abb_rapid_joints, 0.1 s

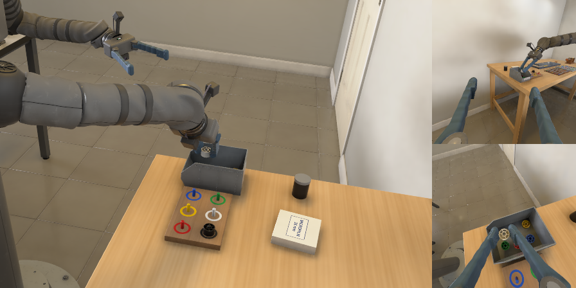R joints 80 38 -96 76 -79 52 -62, 668 -118 87, 22 61 -77, 94 -33 1, 23. L joints -24 44 6 123 119 -28 112, 474 248 154, 75 -66 -7, -66 -74 -12, 124. Camera 661 -1083 690, 3 85 -52, 100 2 8
T_ROB_R: MoveAbsJ [80.2,38.4,-96.3,75.6,-79.0,51.9,-61.6], vmax, fine, tool0;
T_ROB_R: g_MoveTo 23.3;
T_ROB_L: MoveAbsJ [-23.5,44.3,6.1,123.5,118.6,-28.1,112.3], vmax, fine, tool0;
T_ROB_L: g_MoveTo 124.0;

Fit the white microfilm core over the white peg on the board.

T_ROB_R: MoveAbsJ [82.9,44.9,-96.8,79.6,-80.4,51.1,-54.5], vmax, fine, tool0;
T_ROB_R: g_MoveTo 14.3;
T_ROB_L: MoveAbsJ [-23.5,44.4,6.1,123.5,118.4,-28.0,112.4], vmax, fine, tool0;
